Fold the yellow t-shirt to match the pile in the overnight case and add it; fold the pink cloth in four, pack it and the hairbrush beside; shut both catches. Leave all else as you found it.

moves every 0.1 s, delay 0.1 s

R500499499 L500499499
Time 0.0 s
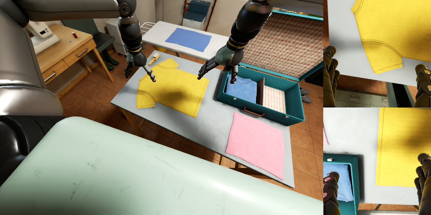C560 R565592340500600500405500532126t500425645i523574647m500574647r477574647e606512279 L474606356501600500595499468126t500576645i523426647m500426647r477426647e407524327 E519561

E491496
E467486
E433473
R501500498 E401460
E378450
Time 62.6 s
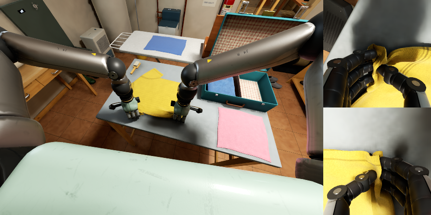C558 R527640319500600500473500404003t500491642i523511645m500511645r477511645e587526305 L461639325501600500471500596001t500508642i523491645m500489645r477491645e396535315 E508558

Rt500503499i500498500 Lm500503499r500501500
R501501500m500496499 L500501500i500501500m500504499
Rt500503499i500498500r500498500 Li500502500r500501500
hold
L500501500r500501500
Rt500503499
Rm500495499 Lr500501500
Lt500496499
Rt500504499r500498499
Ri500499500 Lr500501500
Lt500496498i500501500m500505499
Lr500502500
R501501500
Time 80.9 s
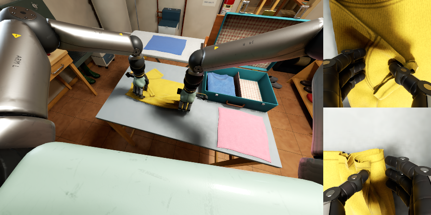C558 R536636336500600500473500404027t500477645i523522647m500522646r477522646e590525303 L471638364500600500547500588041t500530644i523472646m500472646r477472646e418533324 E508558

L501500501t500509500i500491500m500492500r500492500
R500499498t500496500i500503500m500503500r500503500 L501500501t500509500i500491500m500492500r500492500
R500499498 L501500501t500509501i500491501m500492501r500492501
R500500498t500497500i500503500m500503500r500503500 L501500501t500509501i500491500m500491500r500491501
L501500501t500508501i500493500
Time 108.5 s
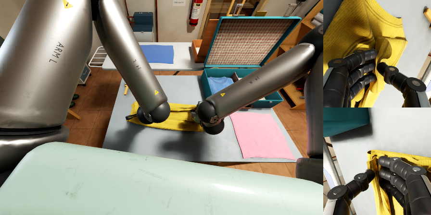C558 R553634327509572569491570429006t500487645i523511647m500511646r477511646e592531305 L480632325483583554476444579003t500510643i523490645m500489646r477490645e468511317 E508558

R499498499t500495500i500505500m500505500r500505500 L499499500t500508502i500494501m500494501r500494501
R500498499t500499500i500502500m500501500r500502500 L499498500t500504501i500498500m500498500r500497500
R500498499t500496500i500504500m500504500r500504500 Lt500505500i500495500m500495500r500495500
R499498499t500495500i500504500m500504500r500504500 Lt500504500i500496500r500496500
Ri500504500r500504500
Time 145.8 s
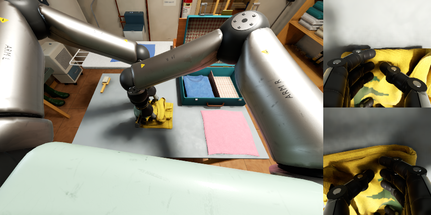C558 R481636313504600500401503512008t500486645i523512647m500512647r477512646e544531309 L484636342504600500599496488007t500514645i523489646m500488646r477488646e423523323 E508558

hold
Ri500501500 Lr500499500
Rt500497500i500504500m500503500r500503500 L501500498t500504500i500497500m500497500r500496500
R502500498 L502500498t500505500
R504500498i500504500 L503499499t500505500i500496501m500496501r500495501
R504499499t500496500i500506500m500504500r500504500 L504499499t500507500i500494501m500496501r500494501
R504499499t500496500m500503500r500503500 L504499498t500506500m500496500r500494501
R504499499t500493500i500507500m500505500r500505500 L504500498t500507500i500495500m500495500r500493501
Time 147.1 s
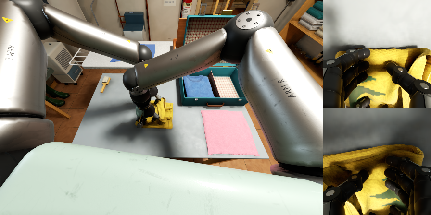C558 R483636312503600500401503512027t500476645i523523646m500520646r477521646e546531309 L487636342504600500599496488028t500525645i523479647m500479646r477476646e424524323 E508558

R504500498t500491500i500508501m500506500r500506500 L503499499t500504500i500494500m500495500r500492500
R504499499i500506501 L503499498i500496500r500494500
R504499499t500490500i500508500m500506500r500506500 L504499498t500507500i500494500m500494500r500493500
R504499499m500505500 L504500499t500505500i500497500m500497500r500496500
R504500499t500490500i500508500m500508500r500506500 L504499499t500506500i500495500m500494500r500494500
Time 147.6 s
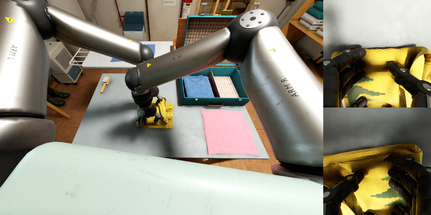C558 R485636312503600500401503512040t500468644i523531647m500526646r477527646e548530310 L489636342504600500599496488038t500529645i523473647m500473646r477468646e426524324 E508558

R504500498m500508500 L503499499t500503500m500497500r500497500
R503500498t500491500i500508500r500505500 L503499499t500505500i500494500m500494500r500494500
R503499498t500491500m500505500r500505500 L504500498t500503500i500496500m500497500r500497500
R504499499t500490500i500507499m500506500r500506500 L504499498t500506500i500494500m500494500r500494500
R504499499t500490500i500507499m500507500r500506500 L504499499t500503500i500497500m500497500r500497500
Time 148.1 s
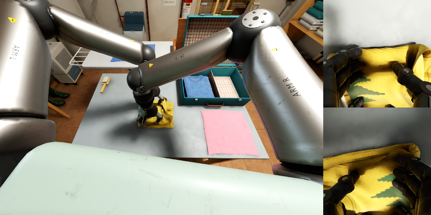C558 R486636312503600500401503512057t500460644i523539646m500535646r477534646e549530310 L490636342504600500599496488051t500535645i523466647m500466646r477462646e427524324 E508558

R504500499t500490500i500507499m500507500r500505500 L504499499t500506500i500495500m500494500r500494500
R504500499t500491500i500506500m500507500r500505500 L503500499t500503500i500497500m500497500r500497500
R504499498t500491500i500506500m500507500r500505500 L503499499t500506500i500494500m500495500r500494500
R504499498t500491500i500507501m500508501r500505500 L504499498t500504500i500497500m500497500r500497500
R504499498t500491500i500508501m500508501r500505500 L504499498t500508500i500495500m500494500r500493500
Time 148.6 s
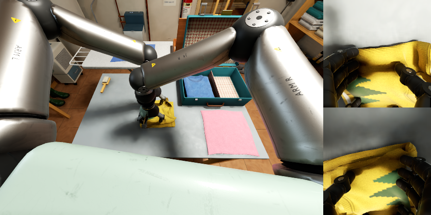C558 R488636312503600500401503512073t500453644i523545646m500543646r477541646e551530310 L492636342504600500599496488060t500540645i523461646m500461646r477458646e428524324 E508558

R504500499t500492500i500506500m500504500r500505500 L504500499t500505500i500498500m500496500r500497500
R504499499t500496500i500505500r500505500 L504500499t500508500i500495500m500493500r500494500
R504499499t500499500i500505500m500501500r500506500 L503499498t500505500i500498500r500497500
R503499499 L503499498t500508500i500495500m500492500r500494500
R503500498i500504500m500502500r500504500 L504499499t500503500i500497500r500497501
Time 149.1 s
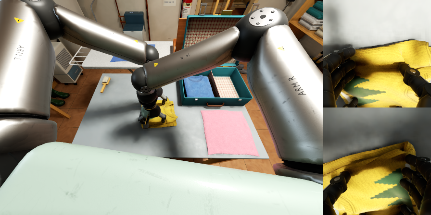C558 R490636312503600500401503512086t500446645i523554646m500550647r477548646e553530310 L493636341504600500599496488075t500548645i523456647m500455646r477452646e430524325 E508558

R504500498t500497500i500504500m500503500r500504500 L504500499t500504500i500494500m500492500r500494500
R504499498t500496500m500503500r500504500 L503500499t500501500i500497500m500495500r500497500
R504499499t500493500i500505499m500505500r500505500 L503499499t500504500i500494500m500493500r500494500
R504499499t500494500i500502500m500503500r500503500 L503499498t500502500i500497500m500496500r500497500
R504500498t500491500i500505500m500505500r500505500 L504499498t500505500i500494500m500494500r500494500
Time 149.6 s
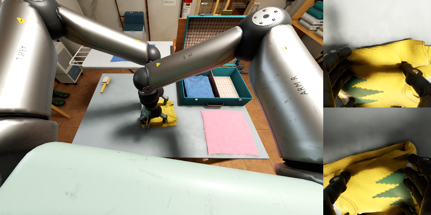C558 R491636311503600500401503512091t500445645i523558647m500554647r477554647e554530310 L495636341504600499599496488087t500552645i523450647m500446647r477447647e431524325 E508558

R504500498t500494500i500501500m500502500r500502500 L504499499t500503500i500497500m500497500r500498500
R504499499t500491499i500502500m500505500r500505500 L504499499t500506500i500495500m500495500r500494500
R504499499t500494499i500498500m500503500r500502500 L503500498t500503500i500498500m500498500r500497500
R504499499t500491498i500502500m500506500r500506500 L503500498t500506500i500495500m500495499r500494499
R503499498t500499500i500500501m500502500r500502500 L504499499t500503500i500497500m500500499r500497500
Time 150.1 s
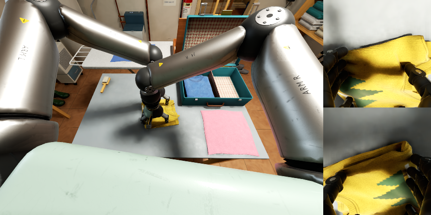C558 R493636311503600500401503512105t500436645i523561646m500559647r477559647e556530310 L496636341504600500599496488099t500557645i523444647m500440647r477441647e432524325 E508558

R503499498t500498501i500504501m500505500r500505500 L504499499t500506500i500494500m500498500r500494499
R503499499t500502501i500501500m500502500r500502500 L503499498t500503500i500498500m500501501r500498500
R504500499t500498501i500504500m500505500r500505500 L503499498t500506500i500495500m500497501r500497500
R504500499t500499500i500501500m500502500r500502500 L504499499t500503500i500498500m500500501r500500501
R503499499t500495500i500504500m500505500r500505500 L504499499t500505500i500495500m500497500r500498500
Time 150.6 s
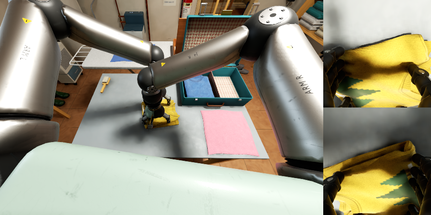C558 R495636311503600500401503512112t500434645i523565647m500564647r477564647e557529310 L498636341504600500599496488107t500562645i523439647m500437647r477436646e434524325 E508558

R503499499t500493500i500506500m500506500r500506500 L503499499t500507500i500493500m500494500r500495500
Rt500494500i500505500 Lt500508500i500491500m500492500r500493500
Rr500503500 Lt500507500
hold
Lr500499500
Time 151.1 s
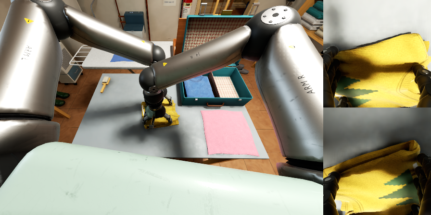C558 R496636311503600500401503512126t500426645i523572647m500572647r477572647e558529310 L499636341504600499599496488125t500572645i523428647m500429647r477429647e435525326 E508558

Lr500499500
hold
R500498499 L501498499
R500494499 L501494499
R500489499 L501489499
R501484498e502488497 L500484498
R501483498t500501500 L500483498t500499500
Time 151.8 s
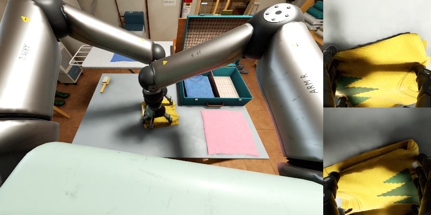C558 R495634311503600500401503512126t500426645i523572647m500572647r477572647e558528310 L499633341504600500599496488126t500574645i523428647m500428647r477428647e434523325 E508558

R500486499500499500500t500505502i500498501m500498501r500498501 L501486499500499501500t500495502i500502501m500502501r500502501
R500489499t500501500i500499500m500500499r500499500 L501490499500498501500t500492502i500504501m500504501r500504501
R500492499499498500500t500504500i500496500m500496500r500496500 L500492500500497500500t500498500i500502500m500502500r500502500
R499493499500497501500t500503499 L498493499500497500500t500498499i500503499m500503499r500503499
R498494498500497501500t500503500i500496500m500496500r500496500 L498494499500497501500t500499498i500502499m500502499r500503499
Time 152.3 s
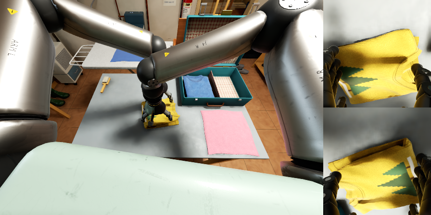C558 R495627311503600500401503510124t500429646i523570647m500570647r477570647e559523309 L499627341503600500599497490119t500568647i523431648m500431648r477431648e433520324 E508558

R498494498500497500500t500503500i500496500m500496500r500496500 L498494498t500498499i500503499m500503499r500504499
R498494498500497500500t500503500i500496500m500496500r500496500 L497494498500498500500t500498500i500504500m500504500r500504500
R497495498i500496500m500496500r500496500 L496494498500497500500t500497500i500504500m500505500r500505500
R496496498500498500500t500503499i500496499m500496499r500496499 L495495498500497501500t500497500i500505500m500505500r500505500
R496495498500497501500t500505499i500496499m500497499r500496499 L495495498500497501500t500494500i500504500m500505500r500505500
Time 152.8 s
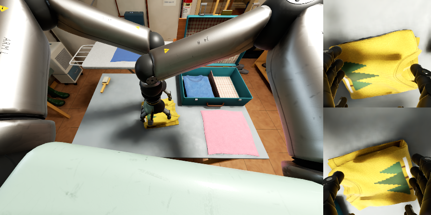C558 R494624310503600500400503505112t500434645i523563647m500564647r477563647e559521308 L497624340503600500600497495113t500567645i523436647m500436647r477436647e431518323 E508558

R496495498500497501500t500504500i500496500m500496500r500496500 L494495498501497500500t500497500i500504500m500505500r500505500
R496496498500497500500t500505500i500495500m500495500r500495500 L494496498501497500500t500495500i500504500m500505500r500505500
R494496498500497500500t500505500i500494500m500495500r500494500 L493496498t500494500i500504500m500505500r500505500
R494496498500498501500t500505500m500495500 L492496498500498501500t500491499i500505500m500505500r500505500
R494496498500498501500t500507500i500495500m500495500r500495500 L491496498500497501500t500492499i500505500m500505500r500505500
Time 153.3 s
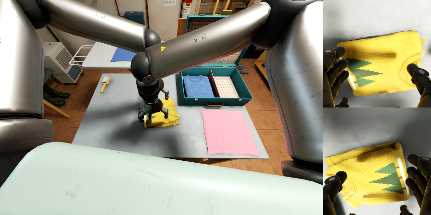C558 R491622310502600500400502500100t500440645i523556647m500557647r477556647e557520308 L494622340502600500600498500099t500560646i523442647m500443647r477444647e428517322 E508558

R494497498500497500500t500509500i500495500m500495500r500495500 L491497498500497500500t500492500i500505500m500505500r500505500e494497497
R494497498500497500500t500508500i500495500m500495500r500494500 L490497498500497500500t500495500i500505500m500505500r500505500
R493497498501497500500t500509500i500495500m500495500r500495500 L489497497500497501500t500494500i500505500m500505500r500505500
R492497498501497501500i500495500m500495500r500495500 L489497497t500495500i500505500m500505500r500505500
R492498498500497501500t500507500i500495500m500495500r500495500 L489497497500498500500t500493500i500505500m500505500r500505500
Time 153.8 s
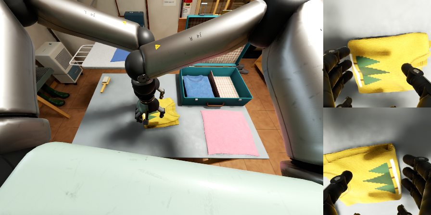C558 R487621309502600500400502495083t500449645i523549646m500550646r477549646e554519307 L488621339501600500600499506082t500550645i523449647m500450647r477451646e424515320 E508558

R492498497i500495500m500495500r500495500 L488498497500497500500i500505500m500505500r500505500
R491498497500498500500t500507500i500495500m500495500r500495500 L487498498500497501500t500498500i500505500m500505500r500505500
R491498497500497500500i500495500m500495500r500495500 L486498497500497501500t500496500i500505500m500505500r500505500
R491498497500497501500t500502500i500495500m500495500r500495500 L486498497500497501500t500493500i500505500m500505500r500505500
R491498497500497501500t500504500i500495500m500495500r500495500 L485498497500497500500i500505500m500505500r500505500
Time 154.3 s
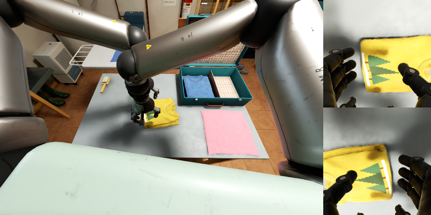C558 R482620309501600500401501490068t500457645i523542646m500543646r477542646e550519307 L481620339501600500599499510070t500545645i523456647m500457647r477458646e417515318 E508558

R491499497t500504500i500495500m500495500r500495500e491498498 L486498497500498500500t500496500i500505500m500505500r500505500
R491499498500498500500t500505500i500495500m500495500r500495500 L487499496500498501500t500495500i500505500m500505500r500505500
R493499498500498500500t500505500i500495500m500495500r500495500 L489499497500498501500t500495500i500505500m500505500r500505500
R496499498500498501500t500501500i500499500m500499500r500499500 L492499498i500505500m500504500r500504500
R497499498t500504499i500498500m500498500r500498500 L495499499t500499500i500501500m500501500r500501500
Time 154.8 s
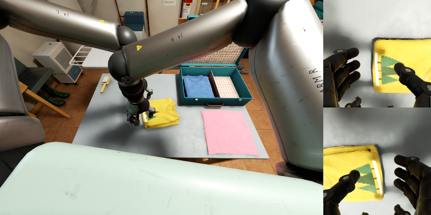C558 R477620308500600500401500485056t500462645i523536646m500536646r477535646e545519306 L473620338500600500599500515055t500537645i523463647m500464647r477464646e411515316 E508558

Rt500501500i500499500r500499500 Lt500495499i500503500m500503500r500503500
Rt500502500m500499500 Lt500499500m500501500r500501500
Rt500506499i500497500m500497500r500497500
Rt500501500i500500501m500499500r500500501
R502500499501500499500i500499500m500498500r500499500 L501500498500499500500
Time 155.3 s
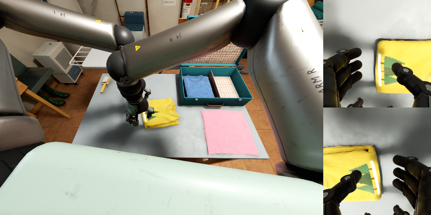C558 R476620308500600500401500484052t500465645i523534646m500535647r477534646e545519306 L472620338500600500599500515049t500534645i523466647m500467647r477467647e409515315 E508558

R503502500 L502501499500499499500
R504503500501499498500t500499500i500499500 L503503499500499498500i500501500m500501500r500501500
R506505500501499497500i500499500m500499500 L505505500501499497500
R508507500501499496500t500501500 L506507499501499496500t500499500
R509509501501499495500t500505500i500498500m500498500r500498500 L506509499501499495500t500495499i500502500m500502500r500502500
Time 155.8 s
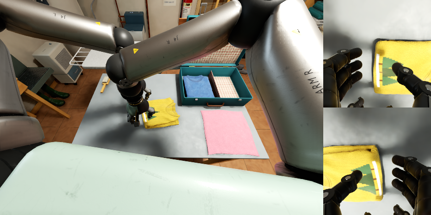C558 R478621308503600501401503483049t500466645i523533647m500533647r477532647e543519306 L473621338503600501599497517049t500534645i523467647m500467647r477467647e408517315 E508558

R508510501501498495500t500501500i500499500m500499500r500499500 L505510500501498494500t500499500i500501500m500501500r500501500
R506510500501498495500t500503500i500497500m500498500r500498500 L505510500501498494500t500496500i500503500m500502500r500502500
R506511500501499494500t500501500i500499500 L504511499501499495500t500499500i500501500m500501500r500501500
R505511499502499494500t500501500i500499500 L504511499501499495500t500499500i500501500m500501500
R503511499502499495500i500499500m500499500r500499500 L503511499501498495500i500501500m500501500r500501500e490508498
